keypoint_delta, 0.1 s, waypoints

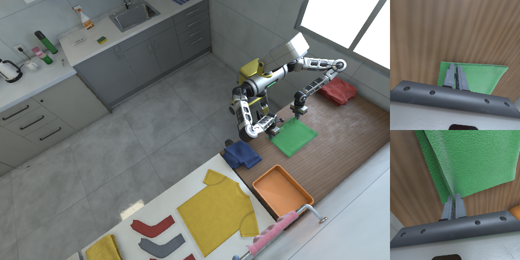R 392 1316 668, 14 97 -22, 54 -26 -80, 5. L 620 1316 825, 15 97 -22, 54 -26 -80, 6. Base. Camera 1345, -12 86 50, 99 14 0

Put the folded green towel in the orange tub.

R498498500495502511505498497 L498498502505498492495502508 B500500500
